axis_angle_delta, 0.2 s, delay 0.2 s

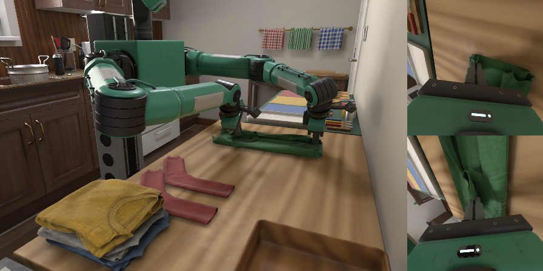R 465 -20 45, 0 64 -77, 0 -77 -64, 3. L 724 55 29, -1 49 -87, 1 -87 -49, 3. Base. Camera 778 -946 352, -42 85 -32, 90 44 -1

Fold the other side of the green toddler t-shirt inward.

right position: 0.0 -0.3 -0.5; rotation: 0.87 -0.42 0.26 0.1; gripper: 0.3
left position: 0.0 -0.1 -0.2; rotation: 0.99 0.10 -0.04 0.8; gripper: 0.2
base: 0.0 0.0 0.0
